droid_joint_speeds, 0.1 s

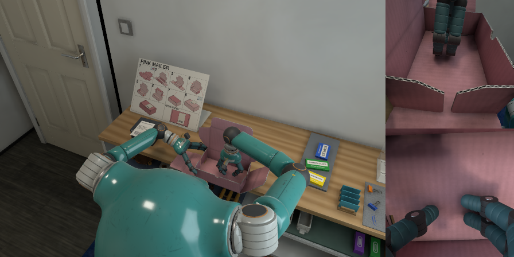R joints 75 29 -69 84 69 -86 -21, 477 -31 838, 7 0 -100, 0 100 0, 25, tips 0 -21 143, 12 20 144, -12 23 145. L joints 37 38 -26 78 112 -72 12, 468 98 868, -4 -92 -38, -100 2 5, 126, tips 0 81 142, 12 -79 144, -12 -80 143. Torso joints 486. Base. Camera -424 -283 1890, 68 33 -65, 42 -91 -1

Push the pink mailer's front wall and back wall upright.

[0.10, 0.08, 0.10, 0.16, 0.11, -0.18, 0.11, 0.69, 0.000, -0.016, 0.002, 0.000, 0.010, 0.000, 0.000, 0.000, 0.000, -0.02, 0.01, 0.00, 0.03, 0.00, 0.01, 0.01, 0.00, 0.000, 0.000, 0.000, 0.000, 0.000, 0.000, 0.000, 0.000, 0.000, 0.001, 0.000, 0.000, 0.00]
